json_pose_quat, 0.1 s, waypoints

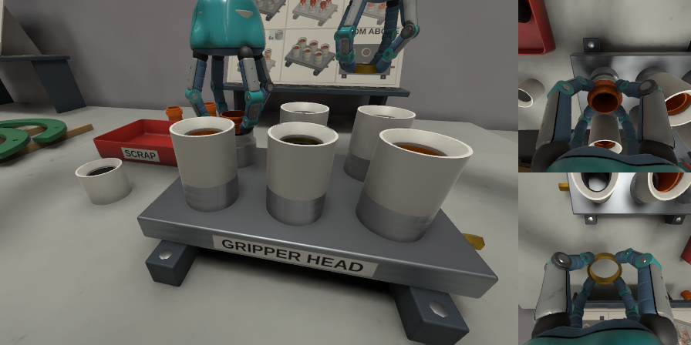R 535 -82 183, 0 1 -100, 74 68 1, 43, tips 0 -28 122, 28 0 123, 0 28 123, -28 0 123. L 428 93 120, 0 -1 -100, 67 -74 0, 42, tips 0 28 122, 28 0 122, 0 -28 123, -28 0 122. Base. Head 10 31. Camera 166 15 200, 84 14 -52, 17 -99 0
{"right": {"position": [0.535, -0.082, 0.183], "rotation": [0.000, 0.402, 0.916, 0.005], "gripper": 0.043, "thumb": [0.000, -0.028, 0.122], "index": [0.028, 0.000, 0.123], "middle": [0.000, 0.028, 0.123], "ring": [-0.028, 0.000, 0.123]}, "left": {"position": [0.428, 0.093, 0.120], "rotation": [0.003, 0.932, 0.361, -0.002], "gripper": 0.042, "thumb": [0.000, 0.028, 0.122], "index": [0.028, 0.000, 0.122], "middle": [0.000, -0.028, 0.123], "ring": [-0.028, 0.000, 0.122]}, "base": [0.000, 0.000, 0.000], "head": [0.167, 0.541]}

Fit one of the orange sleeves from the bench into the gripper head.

{"right": {"position": [0.536, -0.082, 0.184], "rotation": [0.001, 0.400, 0.916, 0.002], "gripper": 0.029, "thumb": [0.000, -0.013, 0.116], "index": [0.006, -0.004, 0.113], "middle": [-0.001, 0.005, 0.113], "ring": [-0.005, -0.004, 0.113]}, "left": {"position": [0.429, 0.093, 0.116], "rotation": [0.000, 0.931, 0.365, 0.002], "gripper": 0.028, "thumb": [0.000, 0.012, 0.116], "index": [0.007, 0.001, 0.113], "middle": [-0.001, -0.005, 0.113], "ring": [-0.005, 0.001, 0.112]}, "head": [0.169, 0.538]}
